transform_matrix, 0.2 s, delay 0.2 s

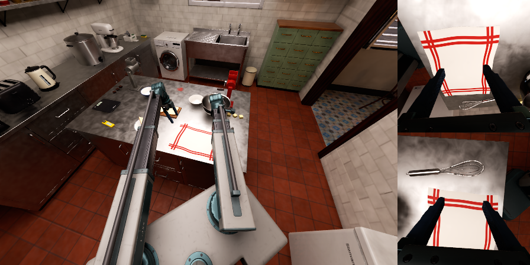R 446 -461 192, -22 -20 -96, -68 74 0, 72. L 710 -223 192, -22 -20 -96, 68 -74 0, 72. Camera 28 -39 876, 54 -31 -78, -49 -87 0
right matrix: -0.706 -0.675 -0.215 0.446 -0.646 0.738 -0.195 -0.461 0.291 0.001 -0.957 0.192; gripper: 0.072
left matrix: 0.704 0.676 -0.218 0.710 0.646 -0.737 -0.199 -0.223 -0.295 0.000 -0.955 0.192; gripper: 0.072

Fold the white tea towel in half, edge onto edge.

right matrix: -0.703 -0.675 -0.224 0.446 -0.644 0.738 -0.204 -0.462 0.303 0.001 -0.953 0.145
left matrix: 0.701 0.676 -0.227 0.710 0.643 -0.737 -0.208 -0.223 -0.308 0.000 -0.951 0.145
